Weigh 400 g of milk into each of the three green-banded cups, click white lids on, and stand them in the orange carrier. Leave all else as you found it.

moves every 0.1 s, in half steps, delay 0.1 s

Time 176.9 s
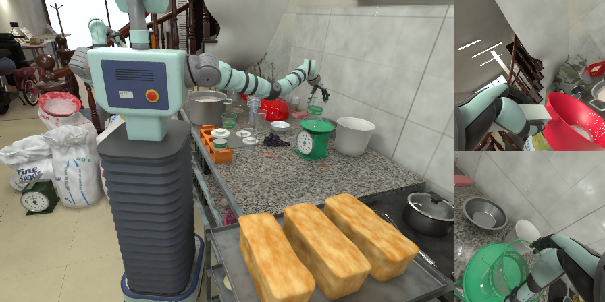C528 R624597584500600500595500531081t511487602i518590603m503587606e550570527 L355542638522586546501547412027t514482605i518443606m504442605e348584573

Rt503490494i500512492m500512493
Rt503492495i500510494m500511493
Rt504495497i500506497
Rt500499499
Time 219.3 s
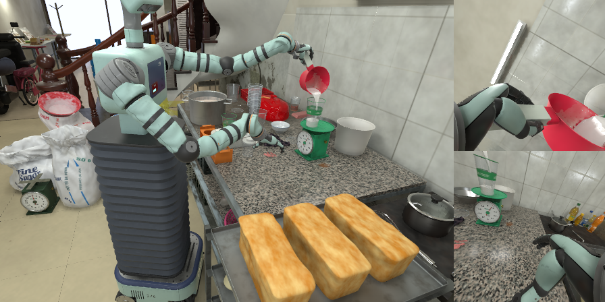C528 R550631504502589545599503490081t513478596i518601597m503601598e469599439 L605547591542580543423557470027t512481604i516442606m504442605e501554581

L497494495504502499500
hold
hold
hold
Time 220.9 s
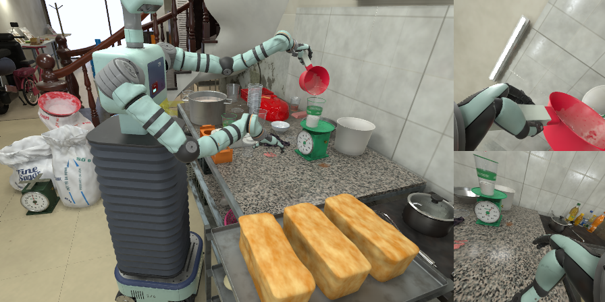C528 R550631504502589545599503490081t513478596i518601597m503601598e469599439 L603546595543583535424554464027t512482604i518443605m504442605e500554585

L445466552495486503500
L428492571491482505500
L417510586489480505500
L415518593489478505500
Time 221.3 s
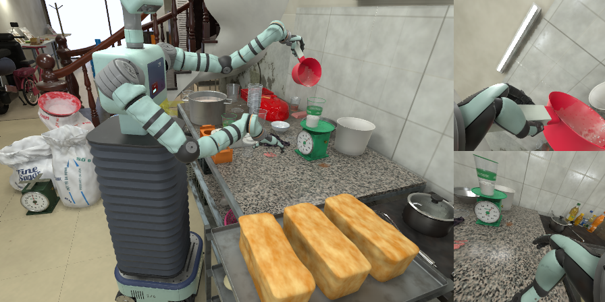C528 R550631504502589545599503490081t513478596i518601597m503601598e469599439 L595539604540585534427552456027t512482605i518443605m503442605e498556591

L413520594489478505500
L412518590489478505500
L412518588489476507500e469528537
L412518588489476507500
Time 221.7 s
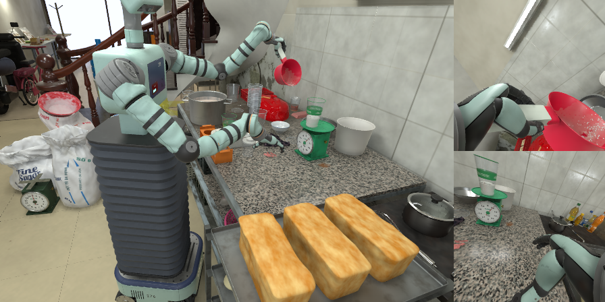C528 R550631504502589545599503490081t513478596i518601597m503601598e469599439 L574545627531590531434544439027t512482605i518443605m503442605e491567601

L411520586488478507500
L409522586488478507500
L409522584489476507500
L408524582489476507500e467520532
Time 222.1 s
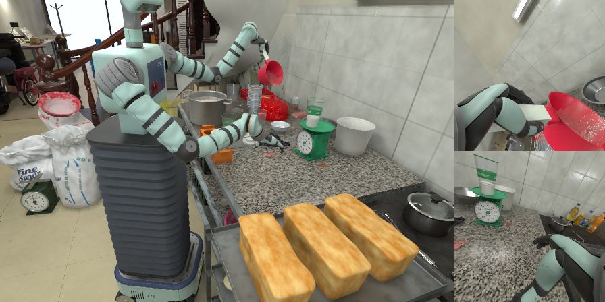C528 R550631504502589545599503490081t513478596i518601597m503601598e469599439 L554550646523594527444535425027t512482605i518443605m503442605e484573608

L406524581489478507500
L403524580489478505500
L405524577489478505500
L405526577489478507500
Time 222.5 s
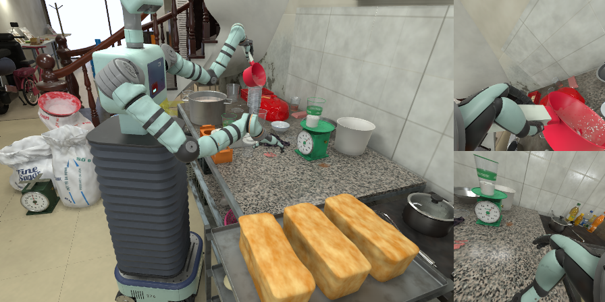C528 R550631504502589545599503490081t513478596i518601597m503601598e469599439 L534556664515596521456526414027t512482605i518443605m503442605e476577614

L402528576489478507500e461508531
L399530572488478507500e457506532
L399530572488478507500
L399528570489478507500
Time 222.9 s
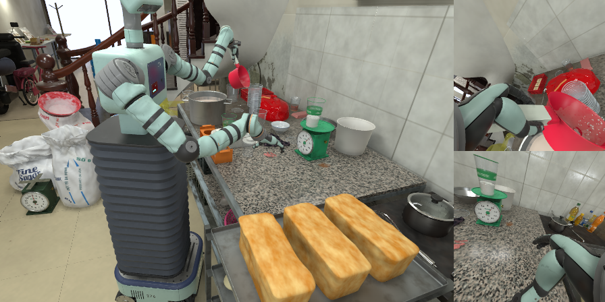C528 R550631504502589545599503490081t513478596i518601597m503601598e469599439 L512563681508599514469516406027t512482605i518443605m503442605e468580621

L399530570489478507500
L399530570489478505500
L400530568491478505500e443492536
L411538563492480508500e440494532
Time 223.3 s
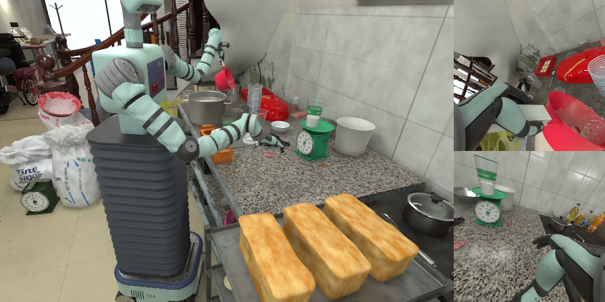C528 R550631504502589545599503490081t513478596i518601597m503601598e469599439 L490570697503600505484506401027t512482605i518443605m503442605e458579627

L426548555492482510500
L451562540495486512500
L476572525497490513500
L499584513500496516500
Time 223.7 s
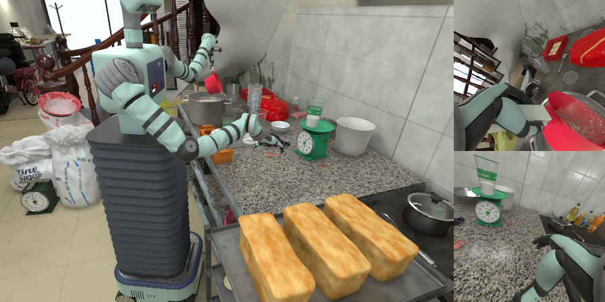C528 R550631504502589545599503490081t513478596i518601597m503601598e469599439 L475582709496600499497499400026t513482605i518443605m503442605e448579632

L513588503502498516500
L510588497
L501580498501500502500
L497552497
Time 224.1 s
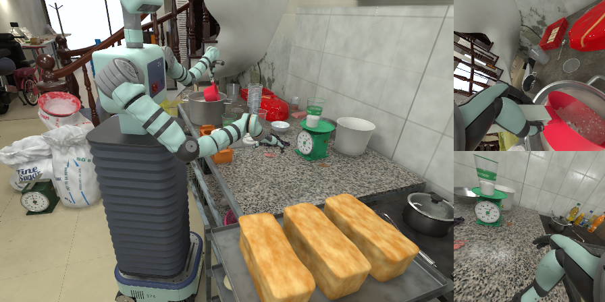C528 R551631504502589545599503490081t513478596i518601597m503601598e469599439 L476601711486599498500498400026t513482605i518443605m503442605e444584630

L495522497e487506499
L491500498501500496500
L487482497500500492500
L485468498
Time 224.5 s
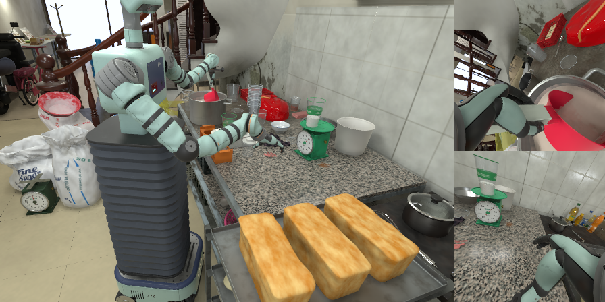C528 R550631504502589545599503490081t513478596i518601597m503601598e469599439 L475609711487599499500499400026t513482605i518443605m503442605e441587629

L487456499501500496500
L489458499500500494500
L487468497498500494500
L473476499498500484500
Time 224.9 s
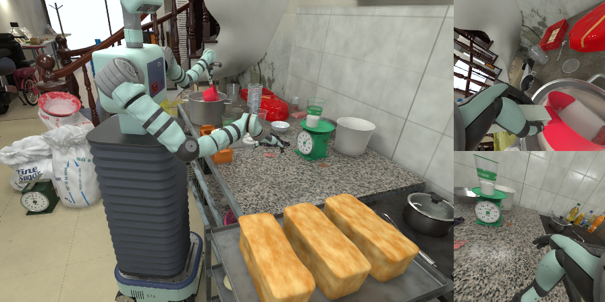C528 R550631504502589545599503490081t513478596i518601597m503601598e469599439 L473603711491600499500499400026t513482605i518443605m503443605e441586630

L454482500499500473500
L444482500499500467500
L442476501499500465500
L449472501498500468500
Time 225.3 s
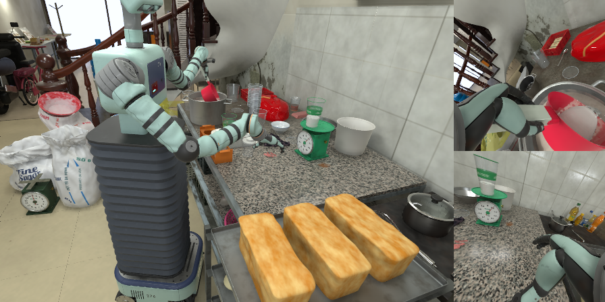C528 R550631504502589545599503490081t513478596i518601597m503601598e469599439 L465598712510600498499498400026t513482605i518443605m503443605e436589629

L459470501499500473500
L470474498499500480500e485498504
L479480497498500486500
L485486500499498490500
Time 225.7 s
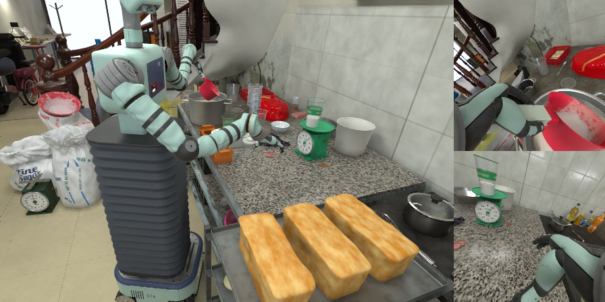C528 R550631504502589545599503490081t513478596i518601597m503601598e469599439 L457593712530595496498497400027t513482605i518443605m503443605e432590629

L491490498500498494500
L495494497
L495496497499500498500
hold
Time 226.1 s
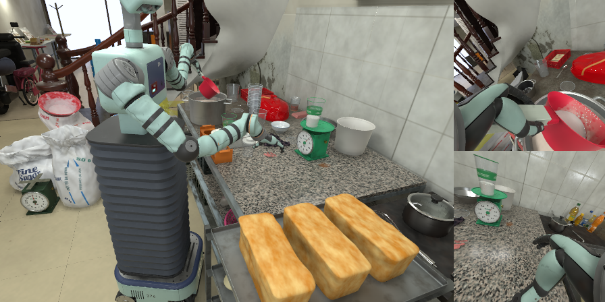C528 R550631504502589545599503490081t513478596i518601597m503601598e469599439 L455592712535594497499497400027t513482605i518443605m503443605e432590629

hold
hold
hold
L499494496
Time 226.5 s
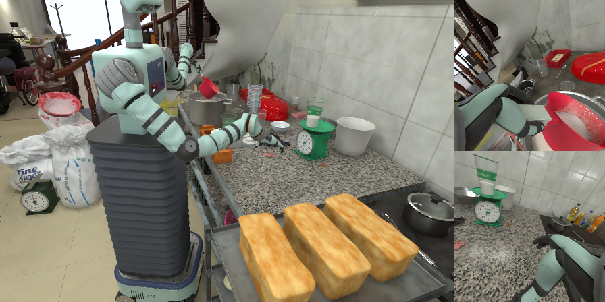C528 R550631504502589545599503490081t513478596i518601597m503601598e469599439 L455592712535593496499496400026t513482605i518443605m503443605e432590629

hold
L499494496
hold
hold
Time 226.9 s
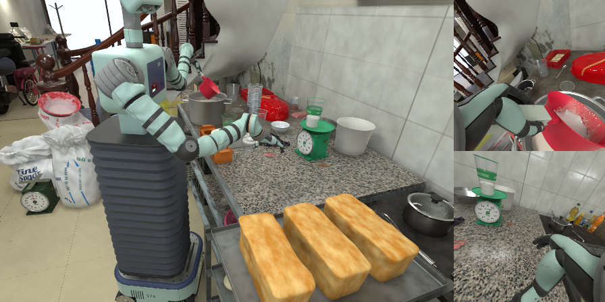C528 R550631504502589545599503490081t513478596i518601597m503601598e469599439 L456592712535594496499496400027t513482605i518443605m503443605e432590629

hold
L496478499501502496500
L494460500500502494500
L499448496500502492500
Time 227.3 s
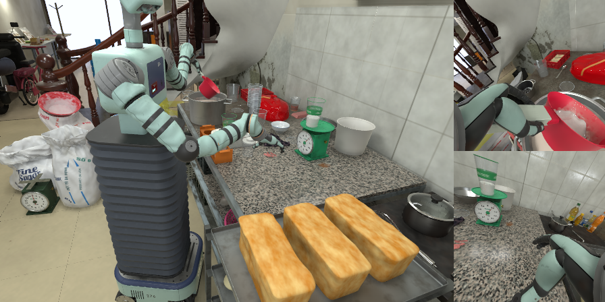C528 R550631504502589545599503490081t513478596i518601597m503601598e469599439 L456590712536593496498497400026t513482605i518443605m503443605e432589630

L510440489501504489500
L531440475504508491500
L552448463506510492500
L571458454507512494500
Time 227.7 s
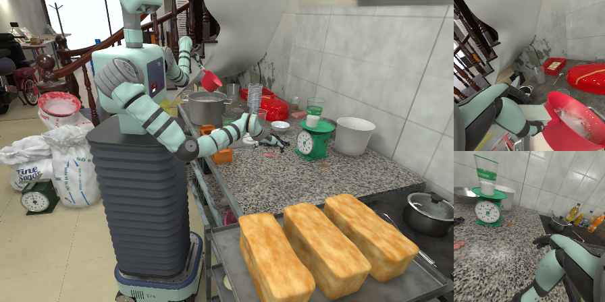C528 R550631504502589545599503490081t513478596i518601597m503601598e469599439 L458580711541591496495498400026t513482605i518443605m503443605e436585632

L581466447507514496500
L585470444507514496500
L585470444507514496500
L585470444507514496500
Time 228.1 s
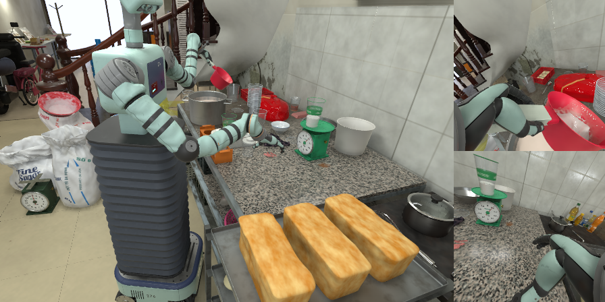C528 R550631504502589545599503490081t513478596i518601597m503601598e469599439 L474572701543590497486504401026t513482605i518443605m503443605e446587628

L585470444507516496500
L586470442507516496500
L586470442507514496500e531498484
L584472442507514496500
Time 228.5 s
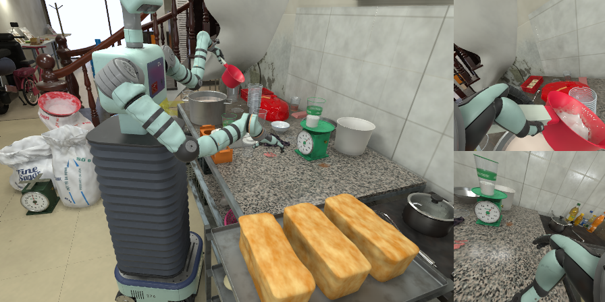C528 R550631504502589545599503490081t513478596i518601597m503601598e469599439 L497566688544590498475511404026t512482605i518443605m503443605e456587624

L582474441507516494500
L582476441507516494500
L584478441507514496500t503480495i499512497
L583480439507514496500
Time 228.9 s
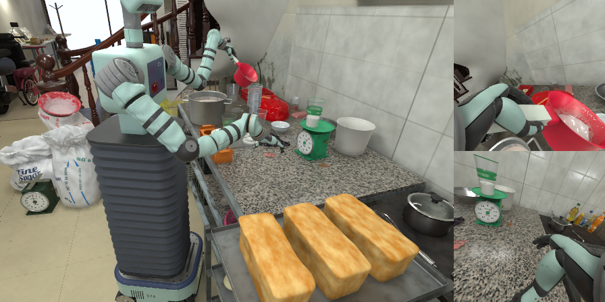C528 R550631504502589545599503490081t513478596i518601597m503601598e469599439 L516561675546589499465517408026t512482605i518443605m503443605e463586620

L581480437507516496500
L580482435507516496500
L580482435507514496500m502506497
L578484436509514494500
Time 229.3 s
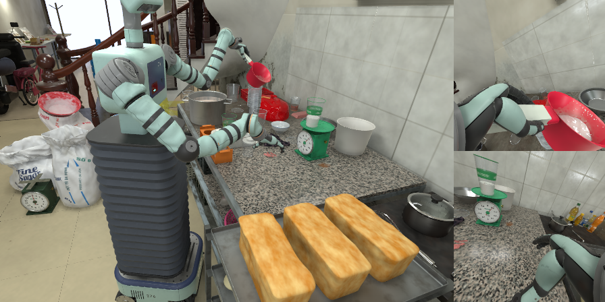C528 R550631504502589545599503490081t513478596i518601597m503601598e469599439 L535558662547588499455523414026t513482605i518443606m503443605e470584616

L580486433509514494500
L580488433507514496500e525486485
L578490434507516496500
L577490432507516496500
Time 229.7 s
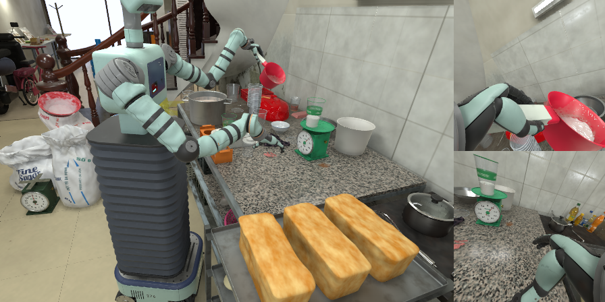C528 R550631504502589545599503490081t513478596i518601597m503601598e469599439 L554555648548587499447529420027t513482605i518443606m504442605e476581611

L577490430507514496500
L577492430509514494500
L578494429509516494500
L578494429507516496500
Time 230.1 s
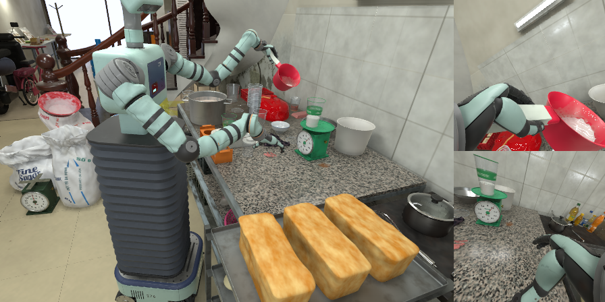C528 R550631504502589545599503490081t513478596i518601597m503601598e469599439 L572554633550587499439535429027t513482605i518443606m504442605e483576606

L577492430507514496500
L575492430509514495500
L570494436507514494500
L553500451505512495500
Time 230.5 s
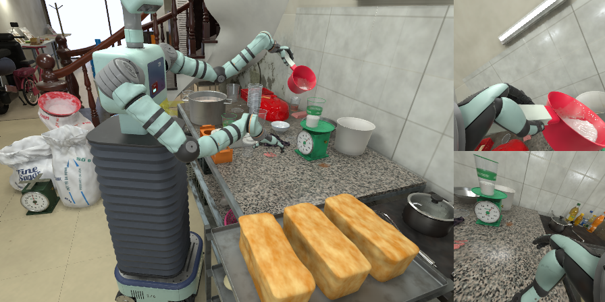C528 R550631504502589545599503490081t513478596i518601597m503601598e469599439 L590554618551586499432540438027t513482605i518443606m504442605e491569599

L533506462505508497500
L517498464515504500500
L509484463526500503500
L504480460528500505500
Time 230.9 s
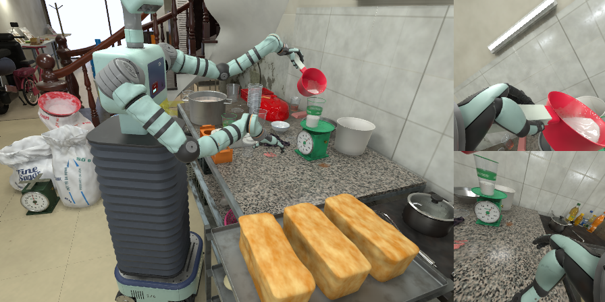C528 R550631504502589545599503490081t513478596i518601597m503601598e469599439 L600555609551586502429544446027t514482605i518443606m504442605e495564594

L503480458526500503500
L505482464524500504500
L505482465524500504500
L503484466522500505500
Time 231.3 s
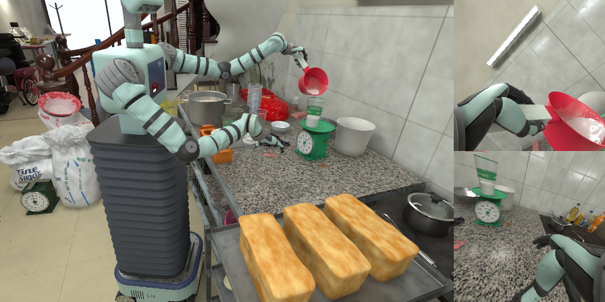C528 R550631504502589545599503490081t513478596i518601597m503601598e469599439 L602552601548586520427551455027t514482605i518443606m504442605e498561589

L503484464522500505500
L503486464522500505500
L503486464522500505500
L503488464522500505500
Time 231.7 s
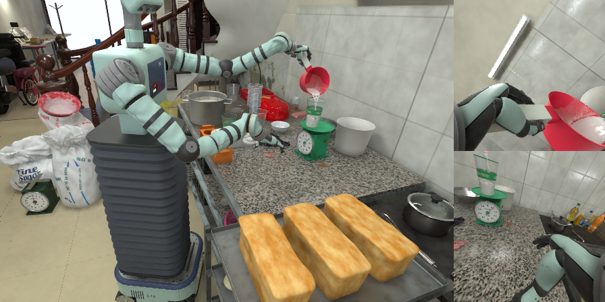C528 R550631504502589545599503490081t513478596i518601597m503601598e469599439 L603549594544583534424555464027t514482605i518443606m504442605e500558583

L503490464521502503500
L499492480
L496494493504500499500
L496496499
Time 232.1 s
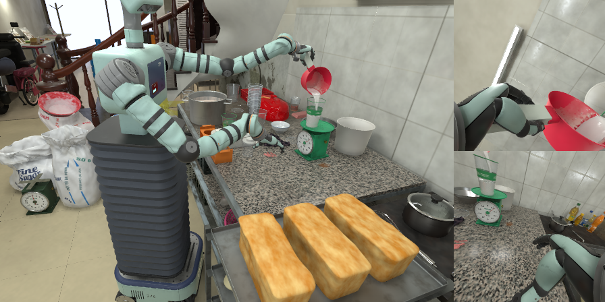C528 R550631504502589545599503490081t513478596i518601597m503601598e469599439 L605548588542579545423557473027t514482605i518443606m504442605e501556579

L496496499500500500500
hold
Lt501481494m500506498
hold
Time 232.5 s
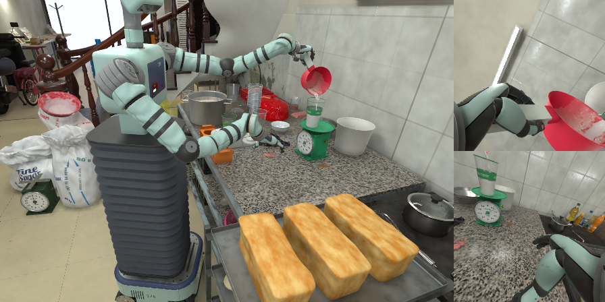C528 R550631504502589545599503490081t513478596i518601597m503601598e469599439 L604548589542579546423557473027t514482605i518443606m504442605e501556579

hold
L496496499
L494498500
hold
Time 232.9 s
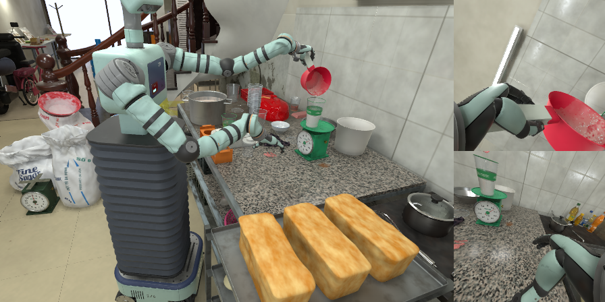C528 R550631504502589545599503490081t513478596i518601597m503601598e469599439 L605548588542579546423557473026t513482604i518443606m504442605e501556579

hold
hold
hold
hold
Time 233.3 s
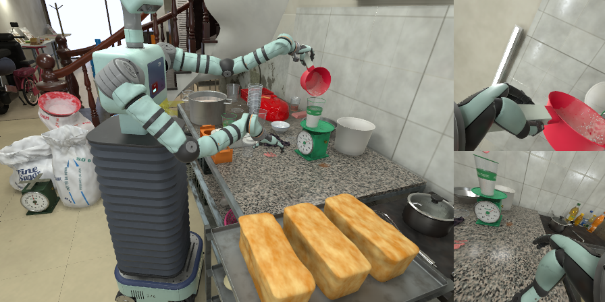C528 R550631504502589545599503490081t513478596i518601597m503601598e469599439 L604548589542579546423557473026t513482604i518443606m504442605e501556579

hold
hold
hold
hold
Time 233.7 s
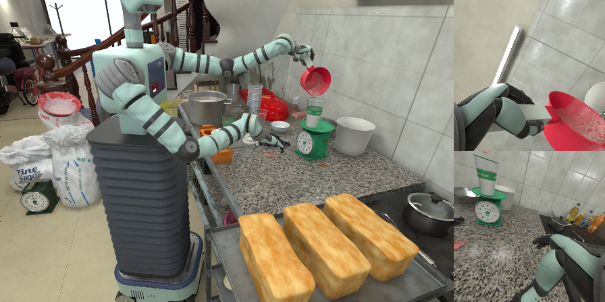C528 R550631504502589545599503490081t513478596i518601597m503601598e469599439 L604548589542579546423557473026t513482604i518443606m504442605e501556579

L494498524485498498500
L492496548472498495500
L488468540480498495500e498480525
L484444525493498498500
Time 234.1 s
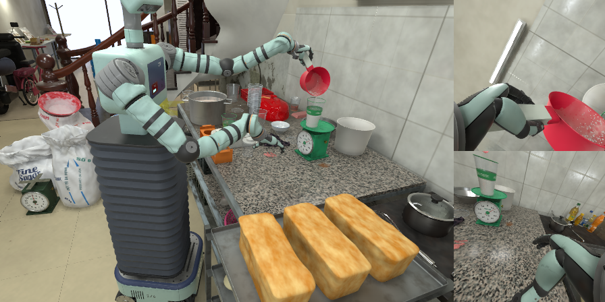C528 R550631504502589545599503490081t513478596i518601597m503601598e469599439 L604548593543582537424555466026t513481604i518443606m504442605e501557582

L466448534494492502500
L445466552493486504500
L428490571491482505500
L417510586491480505500
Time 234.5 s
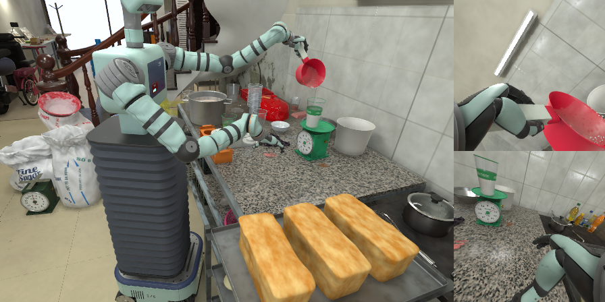C528 R550631504502589545599503490081t513478596i518601597m503601598e469599439 L597539602540585534426552458026t513481604i518443606m504442605e500554587

L413518594489478505500
L413518592489476505500
L413518592489476505500
L412518590489478507500
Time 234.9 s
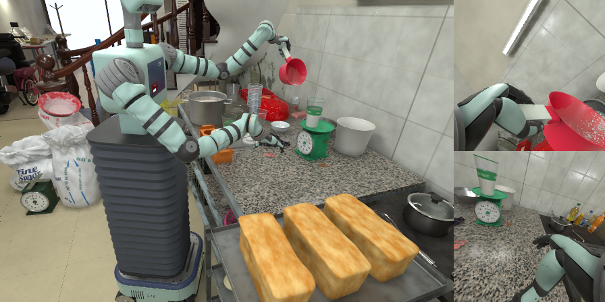C528 R550631504502589545599503490081t513478596i518601597m503601598e469599439 L579543622533589532432546443026t513481604i518443606m504442605e494565596

L412518588489478507500e472524536
L411518586489476507500e472522534
L409520586488476507500e473520530
L409522584488478507500
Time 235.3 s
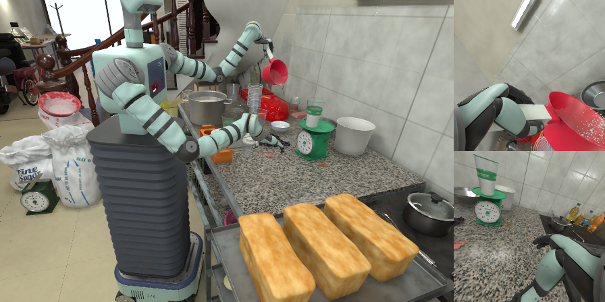C528 R550631504502589545599503490081t513478596i518601597m503601598e469599439 L559548642524593529441538429026t513481604i518443606m504442605e487572604

L406522583489478507500
L406524581489478507500
L405524579489478505500
L403524580489476505500
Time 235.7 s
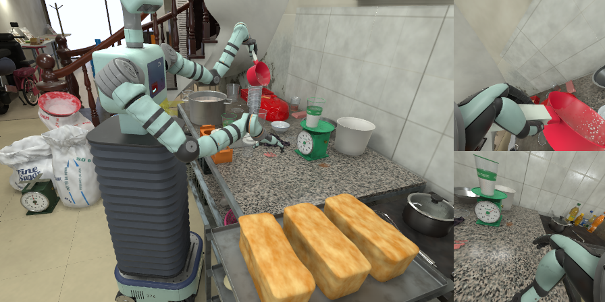C528 R550631504502589545599503490081t513478596i518601597m503601598e469599439 L539554660516596523452528417026t513481604i518443606m504442605e481576610

L401526578489476507500e464508535
L402528574489478507500e460508537
L400526574489478507500e460506536
L399526572489478505500e459502534
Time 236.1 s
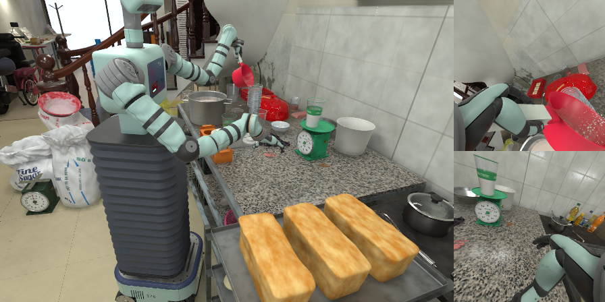C528 R550631504502589545599503490081t513478596i518601597m503601598e469599439 L518560678510598516466519408026t513481604i518443606m504442605e473579617

L399528570489478505500
L399528570489478507500
L399530570489478507500
L402532567489480507500
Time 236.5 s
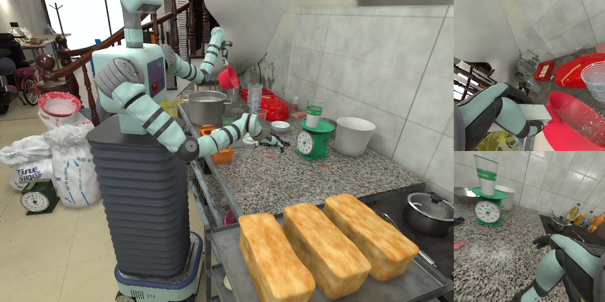C528 R550631504502589545599503490081t513478596i518601597m503601598e469599439 L496568694504600508481509402026t513481604i518443606m504442605e464579624

L413538562492482508500e445494533
L430546554494482510500e446498529
L456560539495486514500e457506518
L482572526498490517500
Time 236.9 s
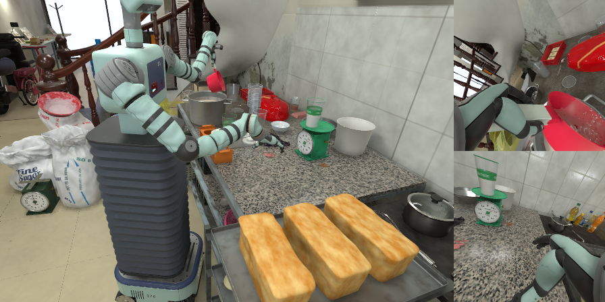C528 R550631504502589545599503490081t513478596i518601597m503601598e469599439 L477577708497600501495501400026t513481604i518443606m504442605e453577631

L505580511501494518500
L521586501501498518500
L516588498501500512500
L503580497
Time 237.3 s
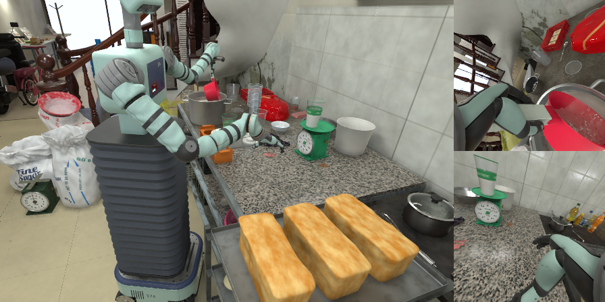C528 R550631504502589545599503490081t513478596i518601597m503601598e469599439 L477595712484599499500499400026t513481604i518443606m504442605e449581631

L495552497
L495522497
L491498498501500496500
L487482497500500492500t501484497i499511497m500506498
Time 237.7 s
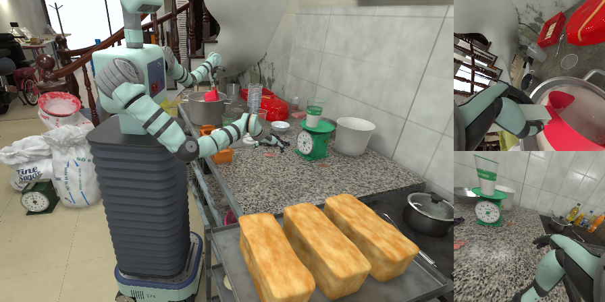C528 R550631504502589545599503490081t513478596i518601597m503601598e469599439 L477608712482598499500499400026t513481604i518443606m504442605e446586629

L487468497500500492500t500487497i499509497m500505498
L487456499500500494500
L489458499499500496500t501486497
L487468497498500494500t501485497i500510498
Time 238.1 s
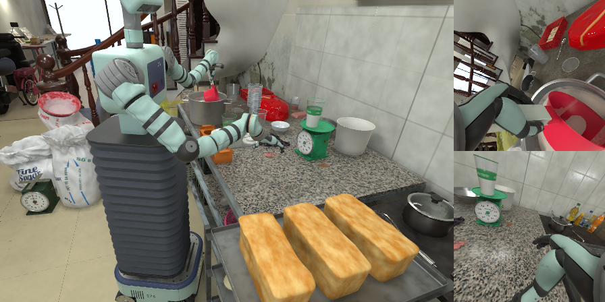C528 R550631504502589545599503490081t513478596i518601597m503601598e469599439 L475602712487599499499499400027t513482604i517443605m503442605e446585629

L471476499500500484500t501483496i500511497e480504503
L454480500499500473500t502482496i499512497m501506498
L444480500498500468500t502481495i499513496
L440476501497500466500
